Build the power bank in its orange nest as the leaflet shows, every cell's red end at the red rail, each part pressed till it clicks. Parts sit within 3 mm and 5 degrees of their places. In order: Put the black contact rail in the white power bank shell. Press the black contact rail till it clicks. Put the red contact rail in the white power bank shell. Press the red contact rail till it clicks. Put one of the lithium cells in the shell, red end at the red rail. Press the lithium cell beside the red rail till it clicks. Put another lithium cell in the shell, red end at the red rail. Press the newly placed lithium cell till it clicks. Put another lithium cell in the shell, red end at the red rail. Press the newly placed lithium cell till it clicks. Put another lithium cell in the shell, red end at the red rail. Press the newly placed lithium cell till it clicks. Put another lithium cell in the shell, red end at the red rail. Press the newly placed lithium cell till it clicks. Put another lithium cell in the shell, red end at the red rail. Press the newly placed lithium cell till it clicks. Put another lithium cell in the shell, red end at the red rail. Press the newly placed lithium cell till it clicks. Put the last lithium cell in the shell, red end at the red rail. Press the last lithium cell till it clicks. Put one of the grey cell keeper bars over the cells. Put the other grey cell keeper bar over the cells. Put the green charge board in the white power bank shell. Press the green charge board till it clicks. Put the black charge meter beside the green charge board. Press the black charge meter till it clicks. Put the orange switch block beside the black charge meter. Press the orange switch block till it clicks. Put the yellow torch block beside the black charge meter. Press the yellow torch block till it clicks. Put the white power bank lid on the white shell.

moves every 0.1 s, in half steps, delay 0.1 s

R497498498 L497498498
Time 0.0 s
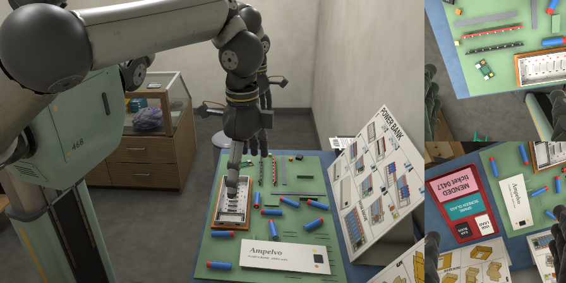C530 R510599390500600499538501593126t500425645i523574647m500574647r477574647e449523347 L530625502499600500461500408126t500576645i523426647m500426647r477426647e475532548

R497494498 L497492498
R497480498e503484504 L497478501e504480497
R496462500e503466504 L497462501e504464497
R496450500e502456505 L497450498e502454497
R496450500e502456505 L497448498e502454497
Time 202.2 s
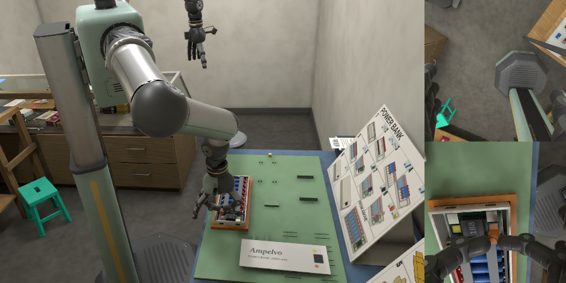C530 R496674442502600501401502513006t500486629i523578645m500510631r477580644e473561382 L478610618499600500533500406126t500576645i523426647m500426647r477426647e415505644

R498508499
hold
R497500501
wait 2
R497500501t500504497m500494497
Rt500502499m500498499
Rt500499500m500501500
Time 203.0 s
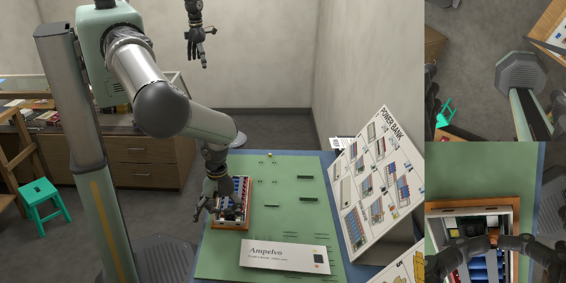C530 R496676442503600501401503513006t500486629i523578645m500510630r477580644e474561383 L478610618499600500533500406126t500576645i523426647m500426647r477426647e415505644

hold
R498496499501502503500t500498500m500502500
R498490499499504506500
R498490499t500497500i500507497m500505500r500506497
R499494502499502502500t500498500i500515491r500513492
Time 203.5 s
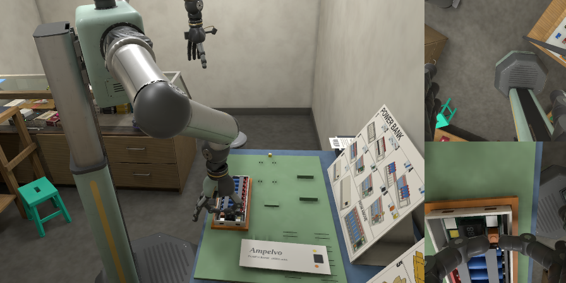C530 R496676442502600501401501514008t500485629i523578645m500511630r477580644e474561383 L478610618499600500533500406126t500576645i523426647m500426647r477426647e415505644

Rt500499500i500516491r500516489
Ri500513491r500515490
Ri500511492r500511492
Ri500505496
Rt500503500i500506494m500499500r500504497
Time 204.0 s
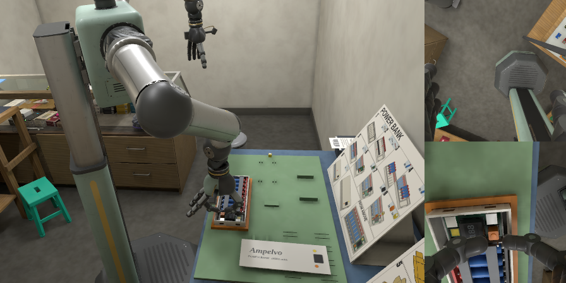C530 R496675442500600500401500515014t500483629i523596635m500515630r477597634e475561383 L478610618499600500533500406126t500576645i523426647m500426647r477426647e415505644

R498500499t500505500m500495500
Rt500505500
Rt500504500m500495500
R497500501t500504500m500495500
R497506501m500495500
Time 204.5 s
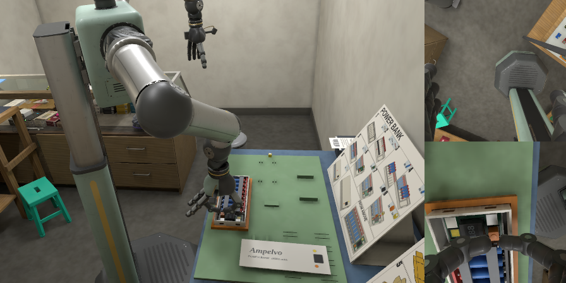C530 R496675442500600500401500515006t500487629i523598633m500511630r477602630e475561383 L478610618499600500533500406126t500576645i523426647m500426647r477426647e415505644

R498512499499500502500t500504500m500495500
R498512499t500504500m500496500
R498508499t500504500
Rt500500499i500504496m500498499
Rt500501498i500502498m500495497r500499501
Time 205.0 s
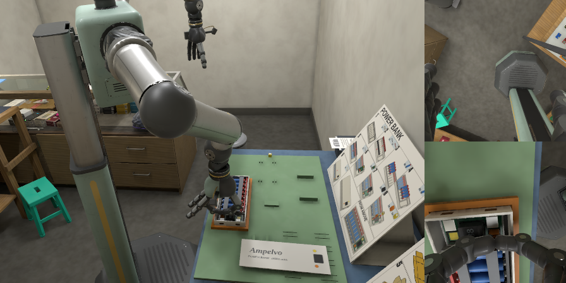C530 R496677442499600500401499515000t500491629i523598633m500506630r477602630e476562384 L478610618499600500533500406126t500576645i523426647m500426647r477426647e416505644

Rt500503498i500499501m500492496r500495504
Rt500504498i500496503r500492507
R497500501
R498474503t500500499i500499500m500498499r500498501
R503448511500496500500t500494501i500505496m500507501r500504496
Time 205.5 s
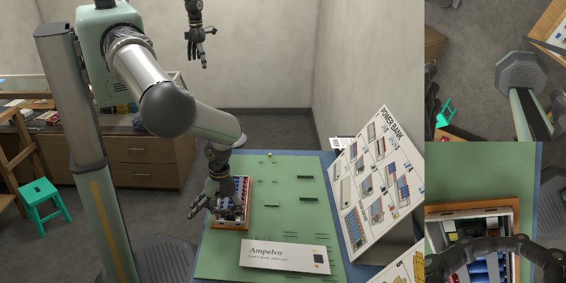C530 R496677442499600500401499515000t500491628i523594636m500504629r477595635e476562384 L478610618499600500533500406126t500576645i523426647m500426647r477426647e416505644

R521450541500480500500t500490501i500509493m500512501r500508493
R541468575500462500500m500512501
R555480595500452500500e616516567
R559486599500450500500e618508579
R559488596500452500500
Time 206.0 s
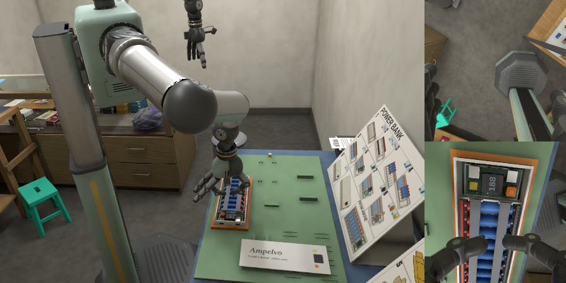C530 R504667455499600500400499491016t500482629i523602630m500516630r477602630e489564391 L478610618499600500533500406126t500576645i523426647m500426647r477426647e416505644

R552488595500452500500
R552490595501452498500
R554494596501450498500
R554500596500452500500
R558502598501452498500e558500601
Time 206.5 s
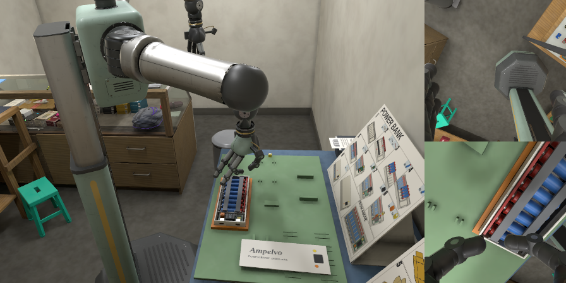C530 R519665481499600500415499448018t500481629i523602630m500517630r477602629e514565414 L478610618499600500533500406126t500576645i523426647m500426647r477426647e415505644

R555504595501452498500e548494595
R555506595501452498500
R554508592501452498500
R555510595501452498500
R550510587501456498500
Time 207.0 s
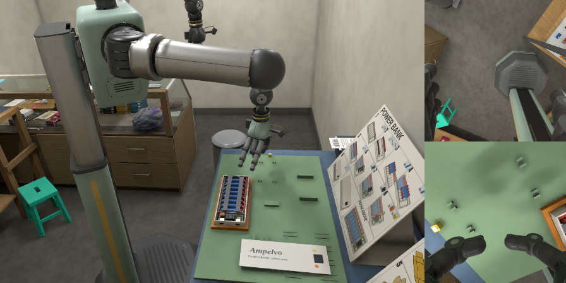C530 R535667508500600500447499415018t500481629i523602630m500517630r477602629e526565442 L478610618499600500533500406126t500576645i523426647m500426647r477426647e415505644

R545510575501462498500
R533506555503470499500
R518502533501482498500
R508500514501492498500
hold
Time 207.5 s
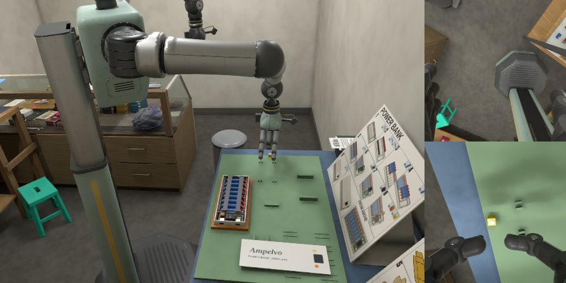C530 R545669526500600500476500403018t500481629i523602630m500517630r477602629e529566461 L478610619499600500533500406126t500576645i523426647m500426647r477426647e415505644

hold
hold
hold
hold
R497498496
hold
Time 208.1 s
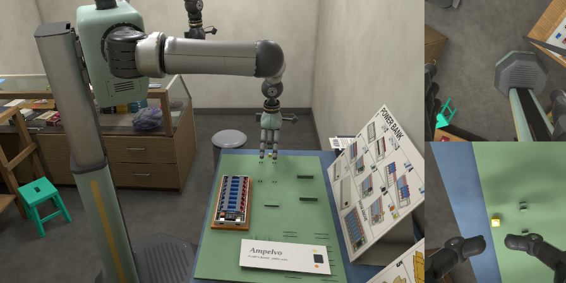C530 R546669527500600500477500403018t500481629i523602630m500517630r477602629e529566462 L478610618499600500533500406126t500576645i523426647m500426647r477426647e415505644

hold
hold
R497522496500502500500
R495546497500506500500
R495546497
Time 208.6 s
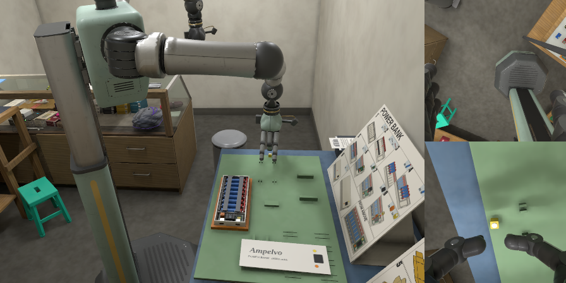C530 R545673526500600500475500403018t500481629i523602630m500517630r477602629e529567462 L478610618499600500533500406126t500576645i523426647m500426647r477426647e415505644

R497534498
R497522498
R497512496
R499504497
hold
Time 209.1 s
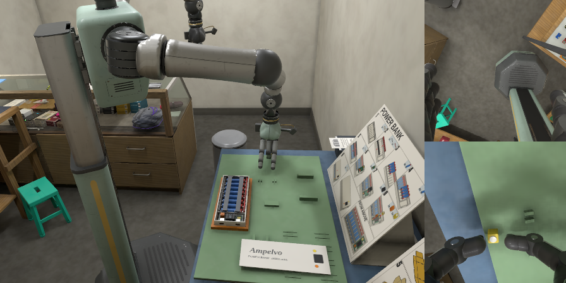C530 R545680526500600500474500403018t500481629i523602630m500517630r477602629e528572464 L478610618499600500533500406126t500576645i523426647m500426647r477426647e415505644

hold
hold
R498500499501500498500t500504500m500497500
R497502501t500506500m500495500
hold
Rm500495500
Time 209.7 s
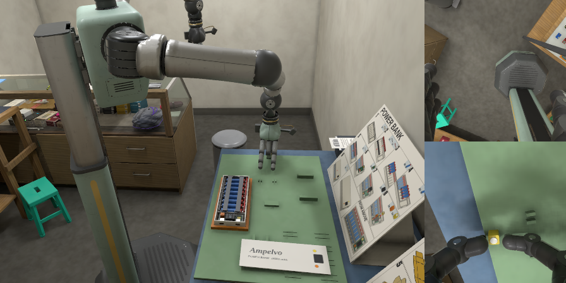C530 R545681527501600500474500403012t500484629i523602630m500514631r477602629e528572463 L478610618499600500533500406126t500576645i523426647m500426647r477426647e415505644

Rt500503500m500495500
Rt500503500m500495500
Rt500499499m500499499
Rt500501498i500499501m500496497r500498502
Ri500496503m500495496r500495504
R499498497t500503499i500495504m500495498r500494505
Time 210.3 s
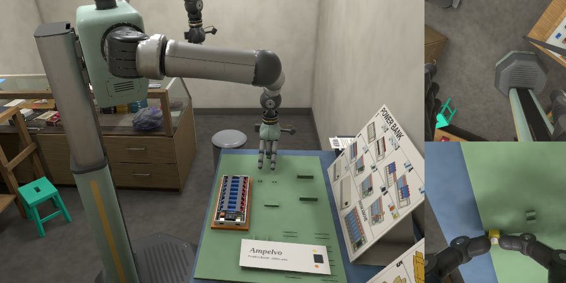C530 R545680527501600500474501403006t500486628i523602630m500511630r477602630e528572464 L478610618499600500533500406126t500576645i523426647m500426647r477426647e415505644

R499490497i500495504r500494505
R499480497i500494505m500494498r500494505
R495460493t500505498i500494505m500493497r500493505
R489446478t500506497i500493505m500492496r500493504
R476454448500498500500r500493504
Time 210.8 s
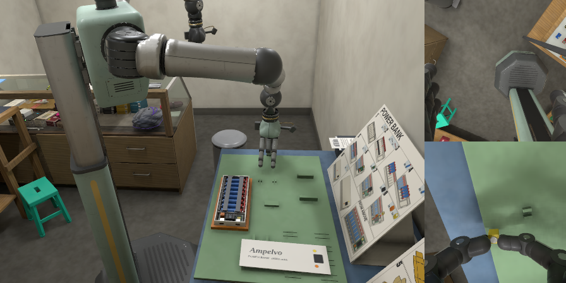C530 R545676526501600500474501403006t500486629i523595636m500510630r477593637e529570462 L478610618499600500533500406126t500576645i523426647m500426647r477426647e415505644

R465474419r500493504e493476418
R458484402500498500500i500496502r500493504e486478405
R458488399500496500500i500495503r500493504
R455490400499496502500i500495503r500494503
R457490403499496502500i500495503r500495502
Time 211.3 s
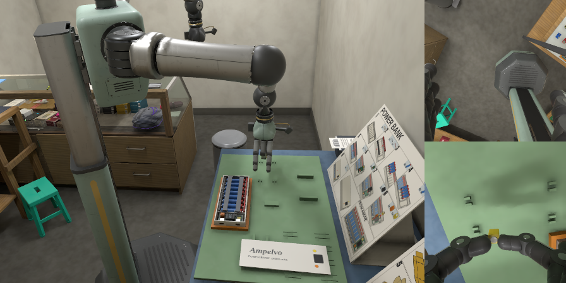C530 R536669506501600501476501403006t500486629i523587641m500510631r477582643e526564440 L478610618499600500533500406126t500576645i523426647m500426647r477426647e415505644

R457494401499496502500
R457498403
R457500401500498500500
R456502402500496500500
R456506402499496502500
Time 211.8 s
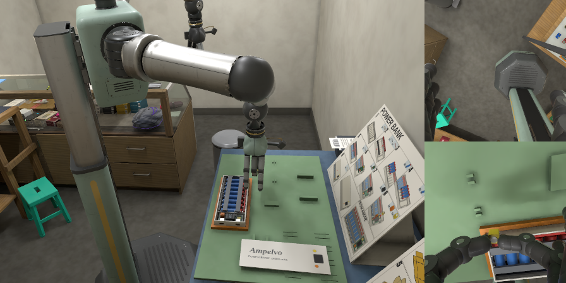C530 R525668479501600501479501402006t500486629i523582644m500510631r477577645e514562414 L478610618499600500533500406126t500576645i523426647m500426647r477426647e415505644

R457508403499496502500
R458510406
R457512405500498500500
R462510412500496500500
R466508422
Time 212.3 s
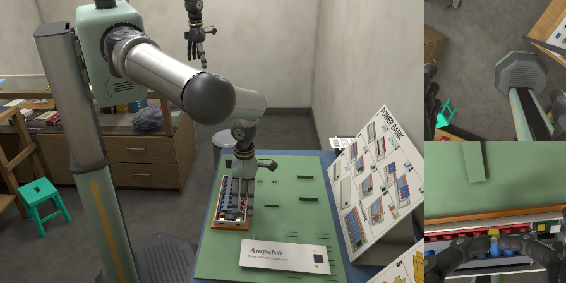C530 R514670453500600500482500402006t500486629i523582644m500510631r477577645e492562392 L478610618499600500533500406126t500576645i523426647m500426647r477426647e415505644

R474506444
R483504465
R492502486
R497500496
hold
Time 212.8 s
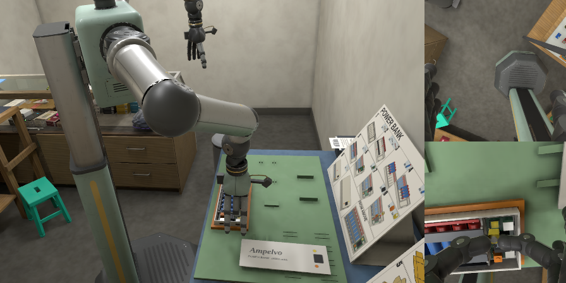C530 R509672440500600501483501401006t500486629i523582644m500510631r477577645e478561384 L478610618499600500533500406126t500576645i523426647m500426647r477426647e416505644

hold
hold
hold
R499498502
hold
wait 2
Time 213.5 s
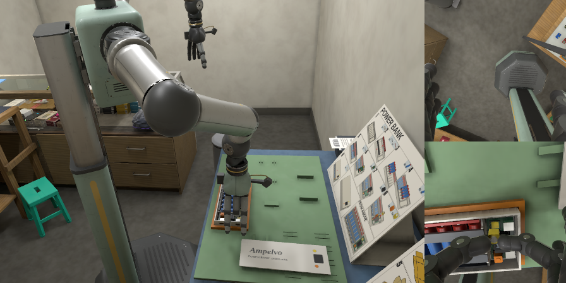C530 R509672440500600500483500401006t500486629i523582644m500510631r477577645e478561384 L479610618499600500533500406126t500576645i523426647m500426647r477426647e415505644

R498504499500498500500
R498512499502498501500
R498516499
R497514498
R498510499
hold
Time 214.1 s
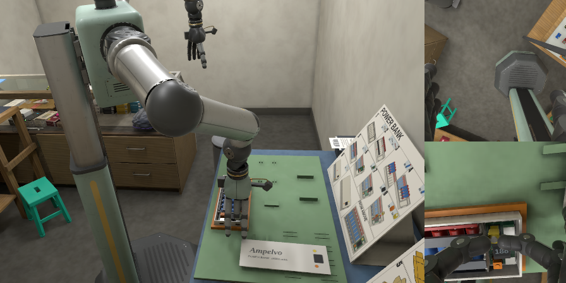C530 R509675440499600501484501401006t500486629i523582644m500510631r477577645e479562385 L478610618499600500533500406126t500576645i523426647m500426647r477426647e415505644

R497502501
R497500501
hold
hold
Rt500503498m500496498
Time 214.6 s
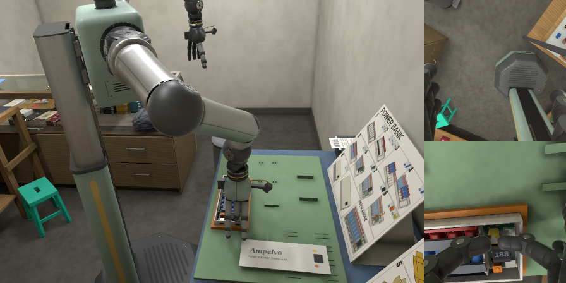C530 R509676440499600501484501401006t500486629i523582644m500510631r477577645e479562385 L478610618499600500533500406126t500576645i523426647m500426647r477426647e415505644

R497500501t500501500m500499500
Rt500499500m500501500
hold
R500494500t500498500m500502500
R500490500498498499500t500498500m500502500
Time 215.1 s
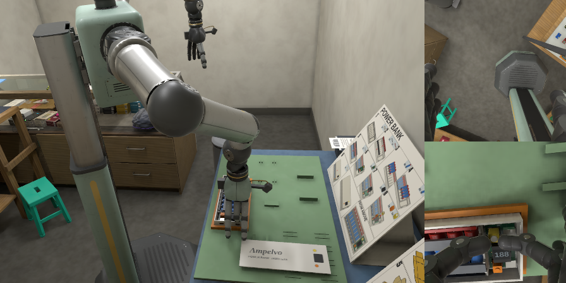C530 R509676440499600501484501401007t500486629i523582644m500511631r477577645e479562385 L478610618499600500533500406126t500576645i523426647m500426647r477426647e415505644

Rt500497500i500501499m500504500r500502499
R499494502i500511493r500512494
Rt500499500i500513492r500517491
Ri500513491r500514492
Ri500511492r500513491
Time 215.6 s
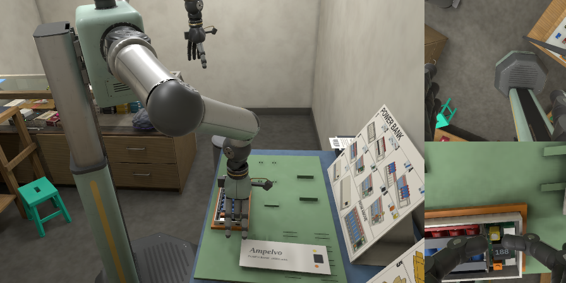C530 R509675440500600500485500401013t500483629i523592638m500515631r477590639e479562385 L478610618499600500533500406126t500576645i523426647m500426647r477426647e415505644

Ri500508493r500510492
Rt500503500i500506495m500498500r500508493
R498500499t500505500m500495500
Rt500505500m500495500r500502498
R497500501t500505500m500495500
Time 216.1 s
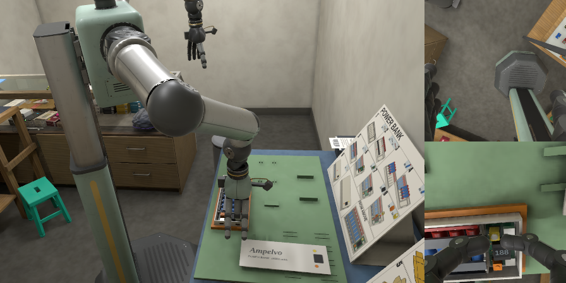C530 R509675440500600500485500401008t500486629i523602629m500512631r477602629e479562385 L478610618499600500533500406126t500576645i523426647m500426647r477426647e415505644

R497500501498500499500t500504500m500495500
R497506501t500504500m500495500
R497512498t500504500m500495500
R497512498t500504499
R497508498t500501499i500499501m500496498r500499501
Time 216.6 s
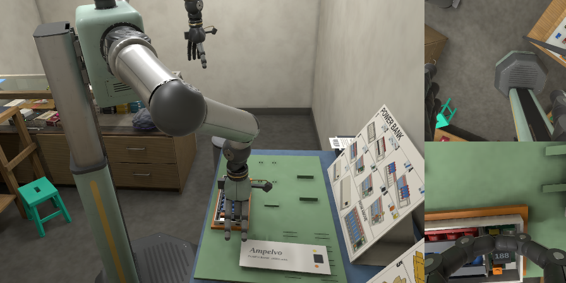C530 R509677440500600500485500401000t500491629i523602629m500506631r477602629e480562385 L478610618499600500533500406126t500576645i523426647m500426647r477426647e415505644

R497508498t500503498i500496503m500493496r500496504
Rt500504497i500494505m500491495r500494505
Ri500494505r500494505
Ri500494505r500494505
Ri500494505m500493497r500494505
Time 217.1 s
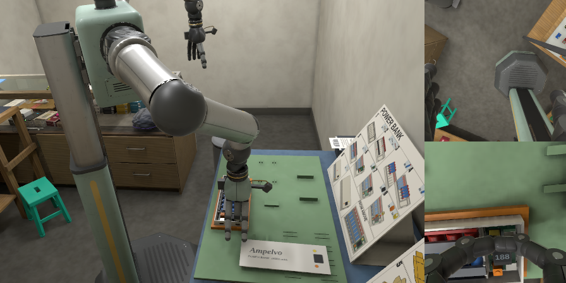C530 R509677440500600500485500401000t500492628i523597634m500505629r477597634e480562386 L478610618499600500533500406126t500576645i523426647m500426647r477426647e416505644

R497498498i500493505r500493505
R497490498i500494504
R498470499
R498452499i500496502m500493496r500496503
R497458501i500496502r500495503
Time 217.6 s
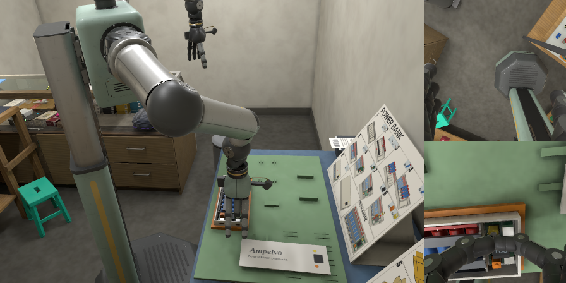C530 R509673439500600500485500401000t500491628i523588640m500504630r477589640e479562385 L479610618499600500533500406126t500576645i523426647m500426647r477426647e415505644

R497474501i500496502r500496502
R497488501502500501500i500495502r500500499
Ri500495502r500499500
R500498500i500495502r500496502
Rt500501500i500495502m500498499r500493503
